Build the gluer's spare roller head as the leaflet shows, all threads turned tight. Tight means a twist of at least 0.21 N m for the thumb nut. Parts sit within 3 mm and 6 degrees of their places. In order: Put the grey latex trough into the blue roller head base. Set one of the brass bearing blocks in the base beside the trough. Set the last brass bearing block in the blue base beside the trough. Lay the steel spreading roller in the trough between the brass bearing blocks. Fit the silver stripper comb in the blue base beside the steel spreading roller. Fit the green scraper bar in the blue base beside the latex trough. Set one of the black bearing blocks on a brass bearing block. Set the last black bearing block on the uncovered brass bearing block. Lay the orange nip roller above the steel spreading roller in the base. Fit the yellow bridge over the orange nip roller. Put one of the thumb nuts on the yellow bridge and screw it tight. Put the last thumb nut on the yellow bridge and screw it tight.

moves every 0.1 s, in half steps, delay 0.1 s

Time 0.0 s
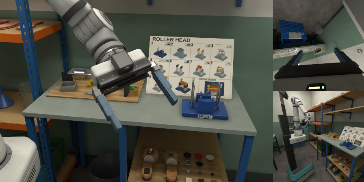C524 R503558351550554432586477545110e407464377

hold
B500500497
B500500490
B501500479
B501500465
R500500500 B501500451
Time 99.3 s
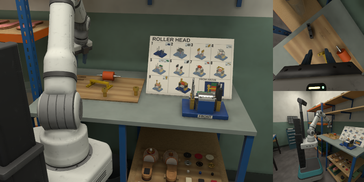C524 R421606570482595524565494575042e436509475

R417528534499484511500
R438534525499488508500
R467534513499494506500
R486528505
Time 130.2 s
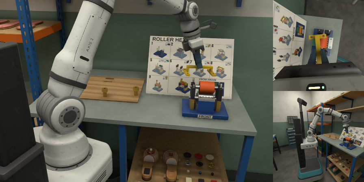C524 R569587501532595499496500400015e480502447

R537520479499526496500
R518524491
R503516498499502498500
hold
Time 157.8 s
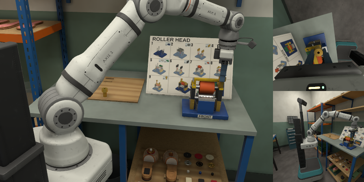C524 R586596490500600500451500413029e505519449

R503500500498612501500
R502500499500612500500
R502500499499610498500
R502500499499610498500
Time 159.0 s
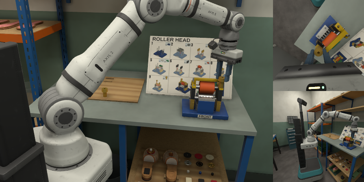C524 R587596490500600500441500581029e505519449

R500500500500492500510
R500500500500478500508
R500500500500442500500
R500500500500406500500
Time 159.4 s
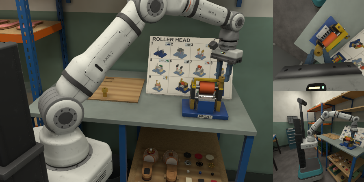C524 R587596490500600500436500577031e505519449

R500500500500386500500
R500500500500382500500
R500500500500384500500
R499498498500384500500
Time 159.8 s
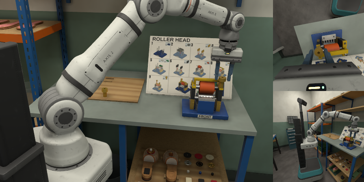C524 R587596490500600500400500503037e505519449

R499498498500382500500
R500498500500382500500
R500500500500384500500
R500500500501384502500
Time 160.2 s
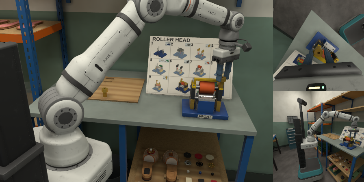C524 R587596490500600499430500428037e505519449

R500500500501382502500
R500500500500382500500
R500500500500384500500
R500498500500384500500
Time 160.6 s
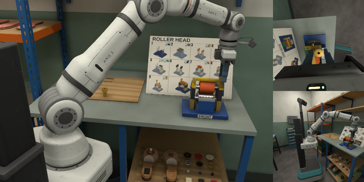C524 R587596490500600500496500400037e505519449

R500498500500382500500
R499500498500382500500
R499500498500384500500
R500500500500384500500
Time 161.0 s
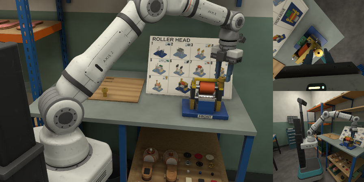C524 R586595490500600500572500430037e505519449

R500498500500382500500
R500498500500382500500
R500498500500384500500
R500500500500384500500
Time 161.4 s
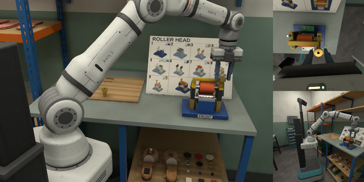C524 R587595490500600499599500516037e505519449

R500500500501382502500
R500500500501382502500
R500500500500384500500
R499500498500384500500
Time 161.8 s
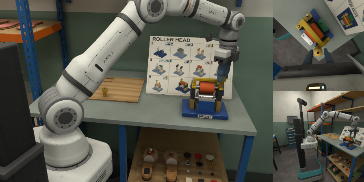C524 R587595490499600500554501584037e505519449

R499498498500382500500
R502498499502390499463
R500498500502424499500
R500500500500462500500
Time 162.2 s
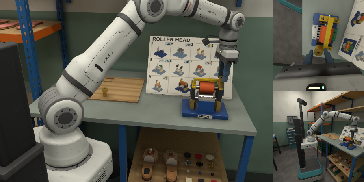C524 R587595490500600500479500598037e505519449

R500500500500486500500
hold
hold
hold
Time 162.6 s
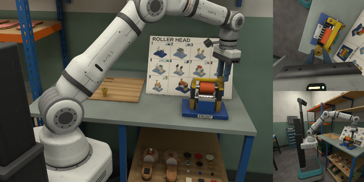C524 R587595490500600500469501595027e505519449

hold
R500500500500544500500
R500500500500588500500
R500500500500610500500
R500500500500612500500
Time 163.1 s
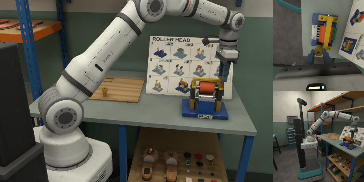C524 R587595490500600500508500600027e505519449

R500500500500612500500
R498500501500612500500
R498500501500612500500
R500500503500612500500
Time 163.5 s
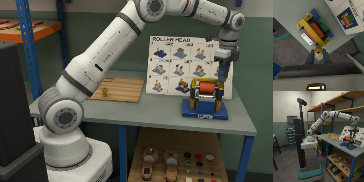C524 R587595490500600500577500564027e505519449

R500500503500612500500
R501500502500612500500
R501500502500612500500
R501500502500612500500
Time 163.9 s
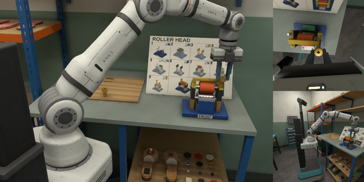C524 R586595490500600500598500480027e505519449

R501500502500612500500
R501500502500612500500
R501500502500610500500
R501500502498610501500
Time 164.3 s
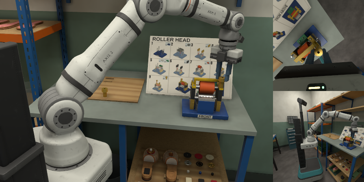C524 R586595490500600500562500422027e505519449

R501500502498612501500
R503500500500612500500
R503500500499612498500
R503500500499612498500
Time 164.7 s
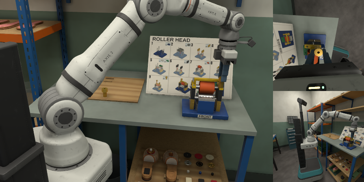C524 R586595490500600500478500402027e505519449

R503500500499612498500
R503500500499612498500
R503500500500612500500
R502500499500612500500
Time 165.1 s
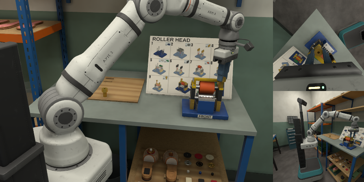C524 R586595490500600500421500439027e505519449

R502500499500612500500
R502500499498612501500
R502500499498612501500
R502500499498612501500
